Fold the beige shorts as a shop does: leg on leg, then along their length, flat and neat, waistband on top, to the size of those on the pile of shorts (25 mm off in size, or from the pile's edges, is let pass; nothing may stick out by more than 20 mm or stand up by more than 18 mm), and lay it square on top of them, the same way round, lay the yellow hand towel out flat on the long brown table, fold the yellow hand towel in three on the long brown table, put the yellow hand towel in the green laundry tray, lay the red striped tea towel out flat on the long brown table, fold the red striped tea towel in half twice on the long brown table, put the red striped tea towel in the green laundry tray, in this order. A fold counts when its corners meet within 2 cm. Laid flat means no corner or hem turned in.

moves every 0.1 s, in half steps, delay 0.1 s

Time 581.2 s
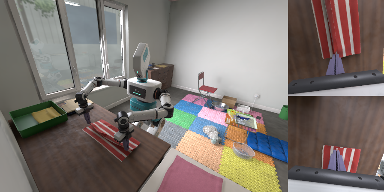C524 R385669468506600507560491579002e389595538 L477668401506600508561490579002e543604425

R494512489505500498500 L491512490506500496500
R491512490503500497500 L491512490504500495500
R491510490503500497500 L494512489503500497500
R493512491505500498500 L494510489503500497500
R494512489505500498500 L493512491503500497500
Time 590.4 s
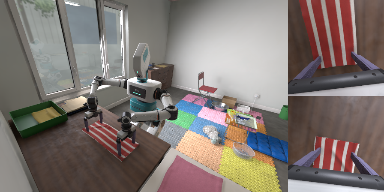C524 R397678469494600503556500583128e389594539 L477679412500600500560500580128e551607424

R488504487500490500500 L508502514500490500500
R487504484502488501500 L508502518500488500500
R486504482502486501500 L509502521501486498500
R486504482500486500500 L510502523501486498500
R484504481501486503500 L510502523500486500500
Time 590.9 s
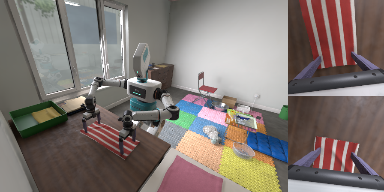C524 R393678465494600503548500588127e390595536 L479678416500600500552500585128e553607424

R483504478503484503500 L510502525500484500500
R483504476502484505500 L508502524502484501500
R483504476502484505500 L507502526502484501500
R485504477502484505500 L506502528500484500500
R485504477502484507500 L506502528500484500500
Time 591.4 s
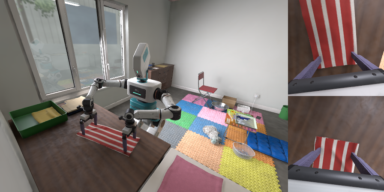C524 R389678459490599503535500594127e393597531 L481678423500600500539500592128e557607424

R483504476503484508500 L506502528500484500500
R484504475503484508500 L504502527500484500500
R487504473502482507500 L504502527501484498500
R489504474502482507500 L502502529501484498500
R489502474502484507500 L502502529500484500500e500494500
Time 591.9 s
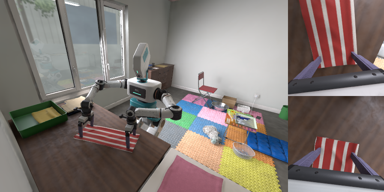C524 R385678453484599503520500598127e398599525 L483678431500600500524500597128e558607424

R489502474502484507500 L502502529502484501500e500494500
R491502473502484507500 L502502529502484501500e500498500
R493502474500484506500 L500502528500484500500e494500500
R494502476500486506500 L499502525500486500500e494500500
R495502479500488504500 L498502523500488500500e494498500
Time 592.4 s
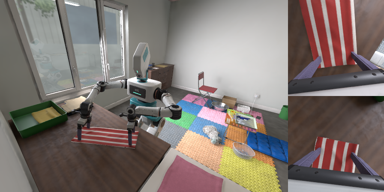C524 R383678446478598501505500600127e402600519 L483678439500600500508500600128e557606424

R498502482500490504500 L499502519501490498500
R500504489 L500502511
R500504496
hold
hold
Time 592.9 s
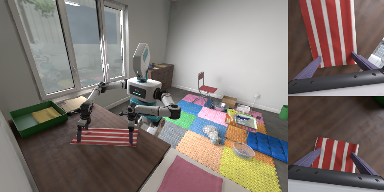C524 R382678442475597499498500600127e405601516 L483678442500600500501500600128e555605424

R498502493499496502500 L500502506500496500500
R499502487501492503500 L497502514500492500500
R498504482500490504500 L497502520500490500500
R500502478500488506500 L497502525502486501500
R500502477500486506500 L496502526502486501500
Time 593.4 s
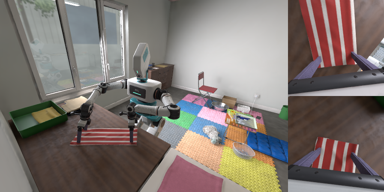C524 R382678439473596497492500600127e407602515 L483678446500600500495500600128e554605424

R501504475500486506500 L494502528500486500500
R501504475500486506500 L494502528500484500500
R501502475498486506500 L492502527500484500500
R503502475498486506500 L492502527502486501500
R503502475500484506500 L491502529503486499500
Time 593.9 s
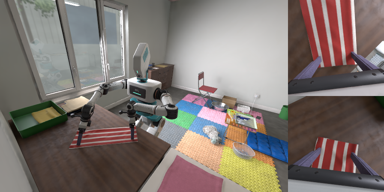C524 R383677432468595493478500598128e411604512 L481678453500600499481500598128e551605424

R506502474500484506500 L489502528501484498500
R505504476498486506500 L489502528500484500500
R507504477498486506500 L490502526500484500500
R508502475498484506500 L488502525502484501500
R508502475498486506500 L487502527502486501500
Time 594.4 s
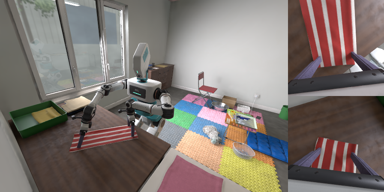C524 R384677425464592486463500593127e415605509 L478678461500600500465500594128e543605424

R509504478499486504500 L487502527500486500500
R511504478499484504500 L487502527500484500500
R512502479498484506500 L485502527502484501500
R512502479498486506500 L484502526502484501500
R512504479499486504500 L484502524500484500500
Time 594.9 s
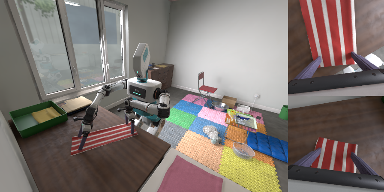C524 R387677419462590479450500587127e417606508 L474678468500600500451500587128e536605426

R514504480499486502500 L484502526500486500500
R516504480500484500500 L485502527502486501500
R517504483500484500500 L485502527502484501500
R520504486500486500500 L487502529500484500500
R521504489500486500500 L486502531500484500500e471492508
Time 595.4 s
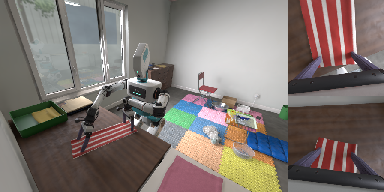C524 R390677415465590473440500580127e418606507 L471679475500600500440500580128e530605427

R521504489501484498500 L486502531502484501500
R521504489501484498500 L487502529502486501500
R525504490500486500500 L487502529500486500500
R528504494500486500500 L486502531500484500500
R527504496501486498500 L488502532502484501500
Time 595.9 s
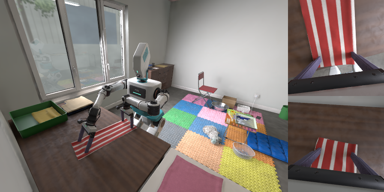C524 R396677412469590468429500571127e418606507 L468678483500600499430501571128e521604430

R527504497501486498500 L488502530502486501500
R524504499500488500500 L490502526500488500500
R520504499500490500500 L491502522500490500500
R518504498503492499500 L493502519502492501500
hold
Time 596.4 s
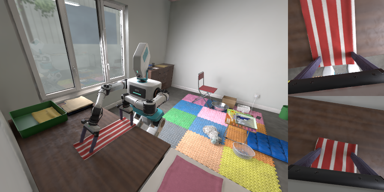C524 R402677411473590465421500562127e416604509 L465678490500600500422501562128e514604433

R506504500500498500500 L499502504500498500500
hold
hold
hold
L498502499
R499502502 L498500499
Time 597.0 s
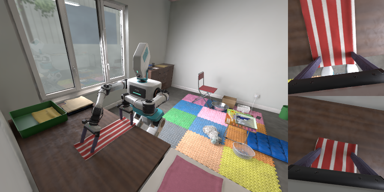C524 R403677411473590465420500561128e416604509 L465678491500600500421500561128e513604434

R499492502 L498490499
R500480500 L498480499
R500472500 L500474500
R499472502501502498494 L503474497500502500494
R491484518496508494500 L510480485495512502500
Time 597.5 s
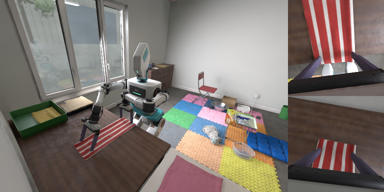C524 R403673411473590465421500561128e416602509 L465674491500600500421500561128e513602434

R481494531491516490487 L522490472490520503487
R476500540490520487500 L527494468487524501500
R478500541491520486494 L528494466487526501481
R482496542491520486500 L523494464486526503500
R487496544491520486494e459478546 L519494462486526503494
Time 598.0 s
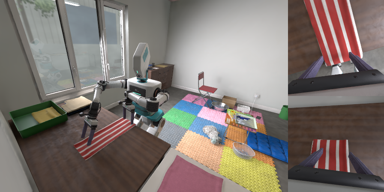C524 R398671420477589461432513572109e404598518 L471671483497599490435505576109e519598432

R491496546492518486500 L517494462487526501500
R492494544492518486493 L515494461487524501493
R496494544490520487500 L511494461487524501500
R500494545490520487494 L506494462486526503494
R502494546492518486500 L504494461486526503500
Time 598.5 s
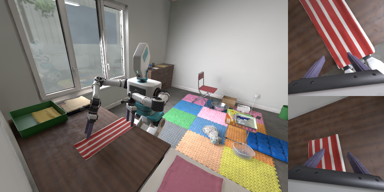C524 R396670433480588457449528581089e394593531 L475670472491597479455515588090e528596429

R502494544492518486494 L504494463487524501493
R507494543491520486500 L499494463487524501500
R511494543491520486493 L495494464486526503494
R512496541490520487500 L494494466486526503500
R513496539492518488494 L493494467487524501494e527490496
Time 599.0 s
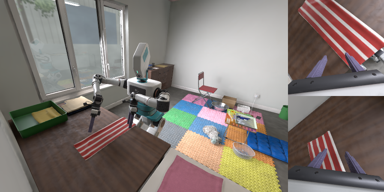C524 R398668445483586452469542585077e386591545 L474668462482594470477526594077e536595427

R515494538492518486500 L489494468487524501500
R519492535491520486494 L486492469486526503493
R521494534490520487500 L486494471488526504500
R521496534492520488497e490500531 L485494473488524504500
R524498533492520486500e492502527 L482496476486524503500
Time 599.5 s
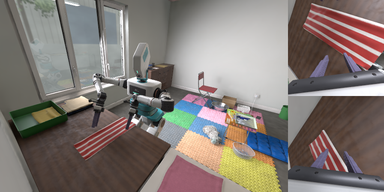C524 R403666455484583447491552585061e383591555 L471666453471589465499537593064e543594426

R525500529491518486500e492506525 L481498478486526503496
R526502527491518486500e494508521 L478500479489526502500
R529502526490520487500e497506514 L477500481489526502500
R530500522490520487500e496508509 L476500484486526503500
R530500518492518486500 L477500487486524503500
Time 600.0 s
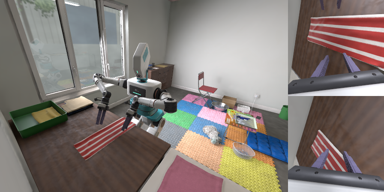C524 R411666463483580442513560579062e381592562 L465666448460584462521548585060e548595426

R532500517491518486500 L476500489488524504500
R532500517490520487500 L475500488488526504500
R531502514490520487500 L474500494486526503500
R531500508490518487500 L475500497486524503500
R532500506491518486500 L473500498488526504500
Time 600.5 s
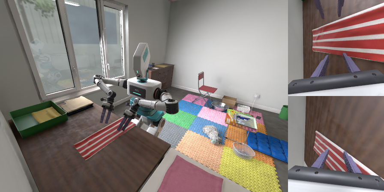C524 R419666467482576438535564568062e380596562 L458666445449578463538559571060e551596425

R529500507492518488500 L475500499489524502500
R519500505494512493500 L485500499493514502500
R506500502499504497500
R500502500
hold
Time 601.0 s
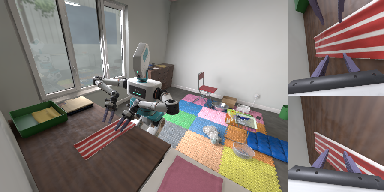C524 R424666468481574436547564560062e380599558 L454666445443574465547564561060e552597425

hold
hold
B496500500
B486500500
L501498503 B473500500
B461500500
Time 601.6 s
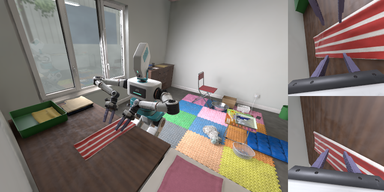C524 R425666470481575436547564561062e382599560 L455666446443574466547564561060e553597427

B451500500
B443500501
B439500501
B440500500
B444500500
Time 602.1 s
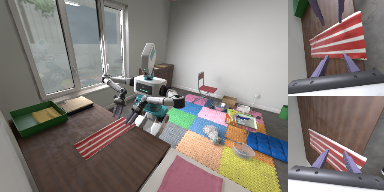C524 R443666492481574436546564561062e399599581 L473666469443574465546564561060e570597449

B450500500
B459500501
B472500500
B486500500
hold
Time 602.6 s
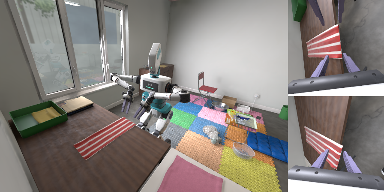C524 R458666512481574436546565561062e414599601 L488665489443574465546565561060e586597469

hold
hold
hold
hold
R498516493 L496518494
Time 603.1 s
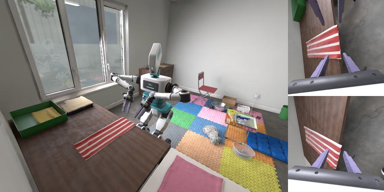C524 R458666512481574436546564561062e414599602 L489666489443574465546564561060e586597469

R495534485 L494534489
R494540483 L492540486
R496538483 L491538484
R493534484 L491534486500502500500
R491528486 L492528486
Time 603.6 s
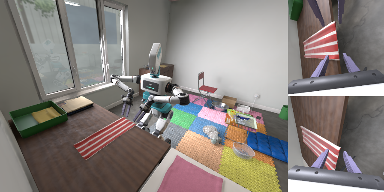C524 R457675508481574436546564561062e415604599 L487675486443574465546564561060e585603469

R492526488 L492526488
R491524490500500500492 L492524488500500500494
R491514490 L491514490
R492504488500500500485e501496496 L491504490500500500487e491492501
R494500489e501492496 L491500490e494492500
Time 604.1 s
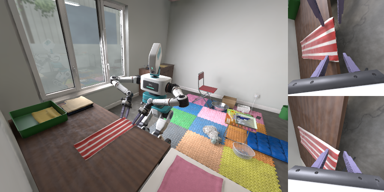C524 R455680505481574436547564561051e415608597 L484680483443574466547564561056e584607469

R493500491 L493500491
L498500495
R498500499
hold
hold
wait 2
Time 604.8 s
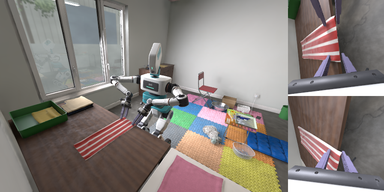C524 R454680504481574436547564561047e415607597 L483680481443574466547564561047e583606469

R498500499 L498500499
hold
R498500499
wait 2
R502498501500500500492 L502498501500500500492
R503496503500500500484 L503496503500500500484
R503494503 L503494503
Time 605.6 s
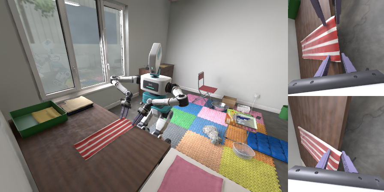C524 R453680504481575436547564561047e415607597 L483680481443574466547564561046e583606469

R503494503500500500476 L503494503500500500486
R505494504 L502496505
R504494506500500500490 L502496505500500500492
R502496505500500500492 L503494503
R501496503 L503494503
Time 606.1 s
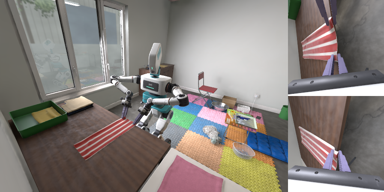C524 R454679505481575436547564561015e415606597 L484679482443574466547564561014e584605469

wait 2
R502500501
hold
R500500500500500500497 L500500500500500500497
R500500500
R501498503 L501500503
R503498503 L503498503
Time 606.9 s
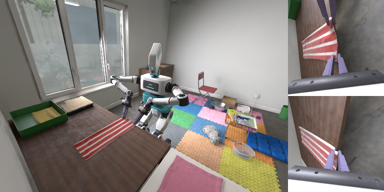C524 R455678505481575436547564561015e415606597 L484678483443574466547564561014e584605469

R501498503
R501498503500500500497 L501498503500500500497
R501498503 L501498503
R503498503500500500497 L501498503500500500497
L501498503
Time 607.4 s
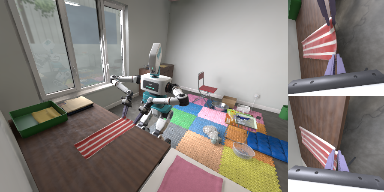C524 R455677506481575436547564561013e415606598 L484677483442574465547565561003e584604469

hold
hold
R500492500503500497500 L502498501504500495500
R499484497507500494500 L503490499509500493500
R499480497509500493500 L501484498512500492500
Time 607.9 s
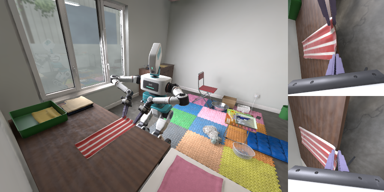C524 R455676506482576437548562562013e415605598 L485676484444576467548563562003e584603469

R498480499512500492500 L499480497509500493500
R498480499509500493500 L498480499509500493500
R500482500509500493500 L498482499509500493500
Re502484501 L498488499506500496500
R501496498 Le499490502
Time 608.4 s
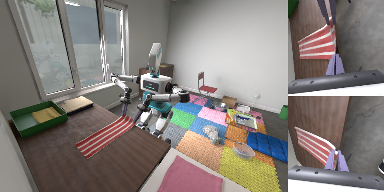C524 R455671506488582444552553567013e415599599 L484671483449582474552554567003e585598469

hold
hold
hold
R500502500500500500493
R500502500500500500493
R500500500500500500493
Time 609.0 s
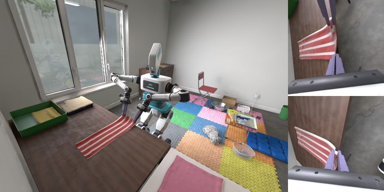C524 R455671506488582445552553567011e416598598 L484671483449582474552553567003e585597470

R500500500500500500494
R500500500500500500494
R500500500500500500494
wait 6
R500488504506500496505 L503488503507500494500
R503476508513500490500 L506476507513500488500
R506470507516500487500 L506470507515500489500
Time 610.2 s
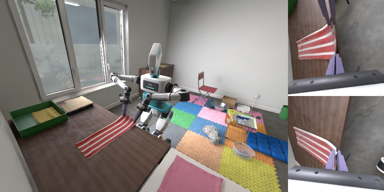C524 R455669506490584447553550569010e416597599 L485669484452584477553549569003e585596470

R506470507516500487500 L504470506515500489500
R506470507515500489500 L504472506516500487500
R506472507517500489500 L505472508516500487500
R506474507518500488500 L507472509518500488500
R507474509518500488500 L507474509518500488500
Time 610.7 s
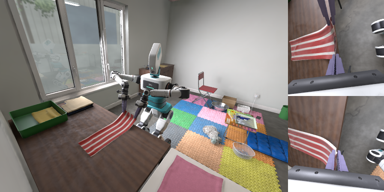C524 R457661508500592461558532575010e417592598 L487661486462592490558532575003e584591471

R508474512518500488500 L508474512518500486500
R508474512518500486497 L508476512518500486500
R508474512518500486500 L508474512518500486500
R507478509516500487500e507490488 L509478510516500487500
R504486506509500493505 L504486506509500493500
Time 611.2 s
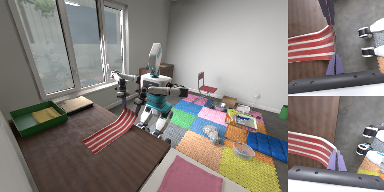C524 R459654511513597477561510579003e418590595 L489654489475596507561511579003e581589472

R501496503503500497505 L501496503503500497500
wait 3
R500500500
hold
hold
B503500500
B512500500
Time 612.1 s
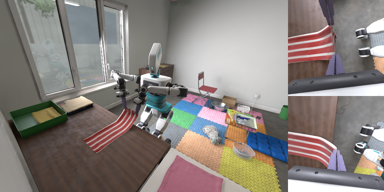C524 R460653512515597480561507579002e419589594 L489653489477597509561507579003e579588472

B523500500
B535500500
B545500500
B553500499
B558500499
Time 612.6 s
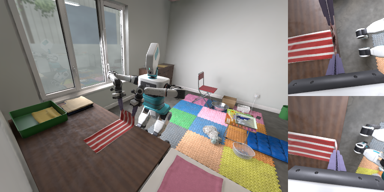C524 R451653500515597480561507579002e410589583 L480653478477597509561507579003e570588460

B562500500
B564500500
B563500500
B560500499
B555500499
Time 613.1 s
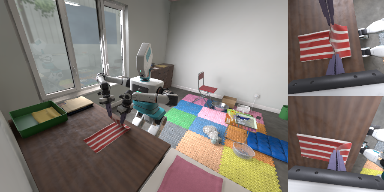C524 R430653473515597480561507579002e389589556 L459653451477597509561507579003e549588433

B547500500
B538500500
B528500500
B517500500
hold
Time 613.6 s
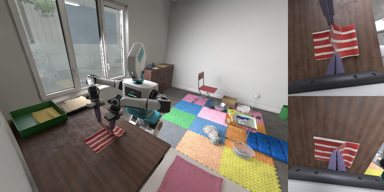C524 R415653454515597480561507579002e374589537 L444653432477597510561507579003e534588414

hold
B500500500
hold
hold
hold
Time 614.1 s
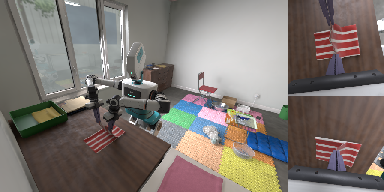C524 R414653453515597480561507579002e373589535 L443653430477597509561507579003e533588413

hold
hold
R496506494503500499500 L494506493503500499500
R490512487506500496500 L490514487506500496500
R487516484506500496500 L488516482506500496500
